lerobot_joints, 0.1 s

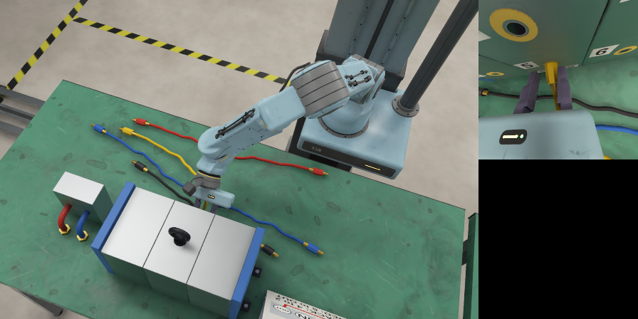R joints 13 48 -36 115 -39 -69 -120, 570 -292 57, 80 1 -60, 1 -100 0, 30. Torso joints 521. Base. Camera 965 -98 1069, -51 -13 -85, -34 94 6
{"j1.pos": 13.5, "j2.pos": 48.5, "j3.pos": -35.7, "j4.pos": 115.1, "j5.pos": -39.4, "j6.pos": -68.5, "j7.pos": -120.2, "grip.pos": 42, "t1.pos": 521.5, "forward.pos": 0.0, "left.pos": 0.0, "turn_left.pos": 0.0}

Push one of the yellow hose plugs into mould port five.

{"j1.pos": 13.6, "j2.pos": 46.0, "j3.pos": -36.9, "j4.pos": 116.8, "j5.pos": -41.1, "j6.pos": -68.4, "j7.pos": -119.6, "grip.pos": 42, "t1.pos": 521.6, "forward.pos": 0.0, "left.pos": -0.2, "turn_left.pos": 0.0}
